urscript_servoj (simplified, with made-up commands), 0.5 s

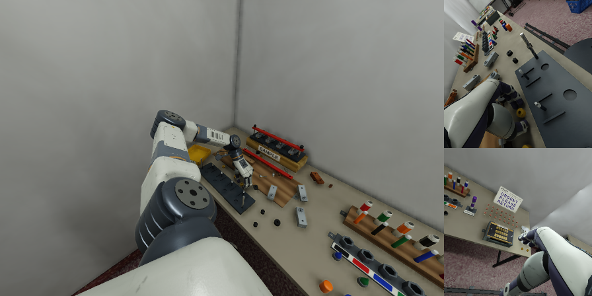R joints -50 83 104 110 96 -106 14, 341 -497 433, 0 0 -100, 100 0 0, 96, tips 15 -12 123, 21 106 124, 4 106 125, -13 107 122, -28 104 102. L joints 55 89 -86 83 137 -59 -102, 382 511 9, 0 0 -100, -30 95 0, 28, tips 15 -25 125, 23 -68 125, 7 -68 125, -10 -40 66, -21 -39 60. Torso joints 739. Base. Head 67 36. Camera 84 80 611, 32 74 -59, 92 -40 0
right: servoj([-0.8748, 1.4463, 1.8193, 1.9194, 1.6700, -1.8527, 0.2372])
right: rq_move(0)
right: set_thumb([0.015, -0.012, 0.123])
right: set_index([0.021, 0.106, 0.124])
right: set_middle([0.004, 0.106, 0.125])
right: set_ring([-0.013, 0.107, 0.122])
right: set_little([-0.028, 0.104, 0.102])
left: servoj([0.9567, 1.5463, -1.5035, 1.4500, 2.3836, -1.0304, -1.7809])
left: rq_move(180)
left: set_thumb([0.015, -0.025, 0.125])
left: set_index([0.023, -0.068, 0.125])
left: set_middle([0.007, -0.068, 0.125])
left: set_ring([-0.010, -0.040, 0.066])
left: set_little([-0.021, -0.039, 0.060])
set_torso([0.739])
set_base([0.000, 0.000, 0.0000])
set_head([1.1642, 0.6304])

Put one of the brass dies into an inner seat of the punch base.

left: servoj([0.9583, 1.5368, -1.5008, 1.4395, 2.3873, -1.0397, -1.7780])
left: rq_move(229)
left: set_thumb([0.015, -0.035, 0.125])
left: set_index([0.023, -0.059, 0.126])
left: set_middle([0.007, -0.058, 0.125])
left: set_ring([-0.010, -0.040, 0.067])
set_base([0.000, 0.000, 0.0002])
set_head([1.1631, 0.6304])
